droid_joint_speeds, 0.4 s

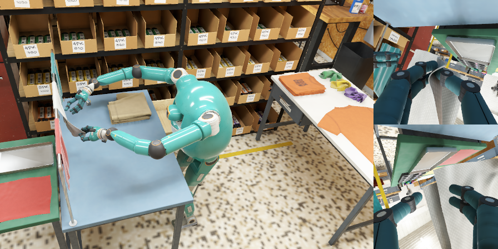R joints 67 61 -52 64 134 -29 -134, 727 -270 1010, 72 61 -34, -55 80 26, 44, tips 0 -31 145, 12 30 146, -12 30 147. L joints 91 41 -83 80 43 -18 -19, 682 -45 1002, 66 -62 -42, 55 78 -30, 0, tips 0 5 146, 12 -5 147, -12 -6 147. Torso joints 472. Base. Camera 682 1374 2279, -31 -69 -65, -94 33 10

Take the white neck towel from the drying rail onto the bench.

[0.05, -0.25, 0.02, -0.28, -0.05, -0.03, -0.10, 0.65, 0.000, 0.000, 0.000, 0.000, 0.000, 0.000, 0.000, 0.000, 0.000, 0.00, 0.00, 0.00, 0.00, 0.00, 0.00, 0.00, 1.00, 0.000, 0.000, 0.000, 0.000, 0.000, 0.000, 0.000, 0.000, 0.000, 0.000, 0.000, 0.000, 0.000]
